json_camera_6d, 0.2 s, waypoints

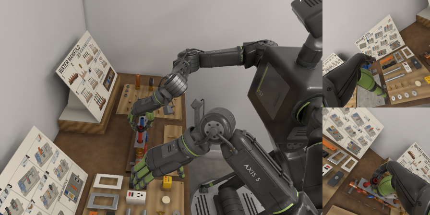R -76 73 887, -10 76 64, -99 -11 -2, 20, tips 16 29 124, 24 64 125, 6 65 125, -10 43 56, -22 42 51. L -4 176 608, -8 77 64, 99 1 11, 96, tips 15 12 123, 21 -106 124, 4 -106 125, -13 -107 122, -28 -104 102. Base. Camera 1635, 8 -77 -64
{"right": {"position": [-0.076, 0.073, 0.887], "rotation": [-0.053, 0.637, -0.769, -0.994, -0.110, -0.022], "gripper": 0.020, "thumb": [0.016, 0.029, 0.124], "index": [0.024, 0.064, 0.125], "middle": [0.006, 0.065, 0.125], "ring": [-0.010, 0.043, 0.056], "little": [-0.022, 0.042, 0.051]}, "left": {"position": [-0.004, 0.176, 0.608], "rotation": [-0.081, -0.642, 0.763, 0.994, 0.006, 0.110], "gripper": 0.096, "thumb": [0.015, 0.012, 0.123], "index": [0.021, -0.106, 0.124], "middle": [0.004, -0.106, 0.125], "ring": [-0.013, -0.107, 0.122], "little": [-0.028, -0.104, 0.102]}, "base": [0.000, 0.000, 0.000]}

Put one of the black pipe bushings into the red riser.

{"right": {"position": [-0.079, 0.096, 0.906], "rotation": [-0.052, 0.631, -0.774, -0.993, -0.118, -0.029], "gripper": 0.006, "thumb": [0.018, 0.042, 0.120], "index": [0.023, 0.056, 0.123], "middle": [0.006, 0.059, 0.123], "ring": [-0.011, 0.043, 0.055], "little": [-0.021, 0.041, 0.051]}, "left": {"position": [-0.004, 0.176, 0.608], "rotation": [-0.081, -0.641, 0.763, 0.994, 0.006, 0.111], "gripper": 0.096, "thumb": [0.015, 0.012, 0.123], "index": [0.021, -0.106, 0.124], "middle": [0.004, -0.106, 0.125], "ring": [-0.013, -0.107, 0.122], "little": [-0.028, -0.104, 0.102]}, "base": [0.000, 0.000, 0.000]}
